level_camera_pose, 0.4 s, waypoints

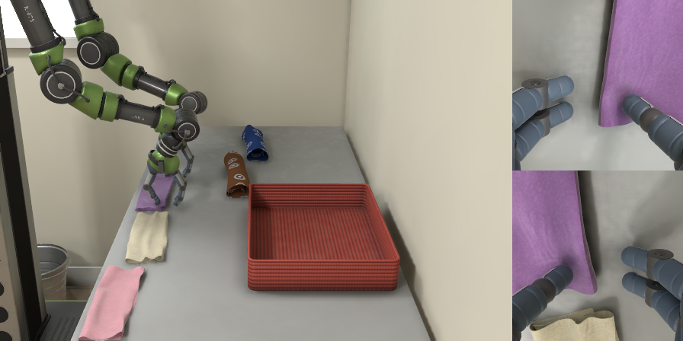R -255 762 1685, 4 100 0, 100 -4 -2, 38, tips 0 -28 145, 12 27 146, -12 27 146. L -254 761 1898, 4 100 0, -100 4 2, 38, tips 0 28 145, 12 -27 146, -12 -27 147. Base. Camera 1587, 0 37 93, 100 0 0
R436690671504600500600496498038t500500500i500500500m500500500 L437690725504600500400504502038t500500500i500500500m500500500 B500500500

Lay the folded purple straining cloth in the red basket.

R440690671504600500600496498050t500493500i500507500m500507500 L440690724504600500400504502050t500507500i500493500m500493500
